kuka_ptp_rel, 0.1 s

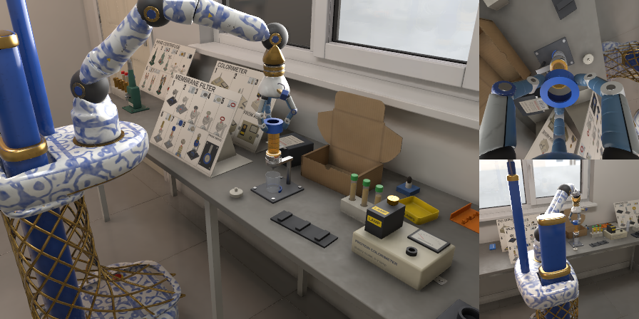R joints 58 42 20 71 -14 69 -164, 447 -404 231, 0 0 -100, -60 80 0, 52, tips 0 -33 146, 30 18 146, -30 18 146. Torso joints 536. Base. Camera -352 -1303 689, 54 72 -43, 79 -61 -3

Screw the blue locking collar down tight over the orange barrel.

PTP_REL {A1 0.01, A2 0.55, A3 -0.11, A4 0.42, A5 -0.15, A6 -0.94, A7 0.07}
GRIP(38.0)
